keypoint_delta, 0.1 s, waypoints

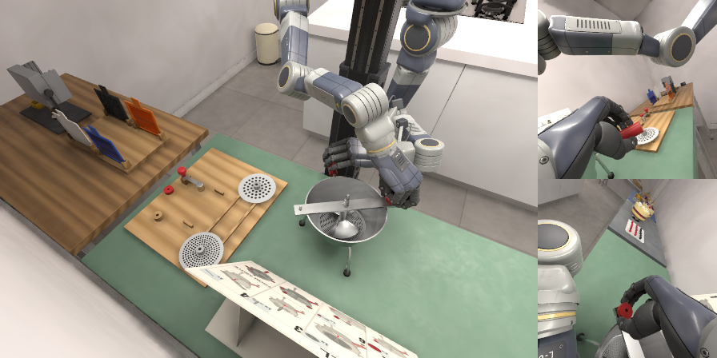R 260 538 395, 0 100 0, 72 0 -69, 22, tips 15 29 124, 24 65 125, 7 67 125, -10 40 64, -22 39 58. L 144 567 554, -71 66 25, 70 70 11, 17, tips 15 -31 124, 21 -63 125, 4 -63 125, -13 -62 122, -27 -61 109. Base. Camera 710, -4 76 65, 100 5 0

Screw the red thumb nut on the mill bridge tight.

R500500501529499498471499501t502512497i499493498m500492497r500500496l501501497 L500500501489490497509510500t499489497i499507498m500503499r501502499l500502500 B500501500
